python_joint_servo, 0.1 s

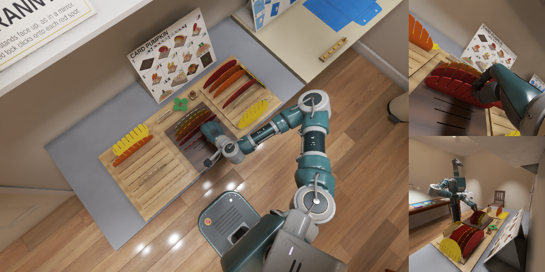R joints 72 58 -110 130 -2 -75 104, 486 -156 132, 34 -2 -94, 94 -9 34, 0, tips 15 39 124, 23 50 126, 6 52 125, -10 43 55, -22 42 51. Torso joints 765. Base. Camera 271 44 1082, 20 -19 -96, -65 -76 1
arm.servo_j([1.258, 1.010, -1.923, 2.261, -0.027, -1.303, 1.818])
arm.gripper.move(0.000)
arm.move_thumb(0.015, 0.039, 0.124)
arm.move_index(0.023, 0.050, 0.126)
arm.move_middle(0.006, 0.052, 0.125)
arm.move_ring(-0.010, 0.043, 0.055)
arm.move_little(-0.022, 0.042, 0.051)
torso.move(0.765)
base.move(0.000, 0.000, 0.000)

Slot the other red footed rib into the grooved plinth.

arm.servo_j([1.319, 0.987, -1.891, 2.196, 0.192, -1.236, 1.724])
arm.move_thumb(0.017, 0.053, 0.119)
arm.move_index(0.021, 0.041, 0.122)
arm.move_middle(0.005, 0.047, 0.122)
arm.move_little(-0.021, 0.041, 0.051)
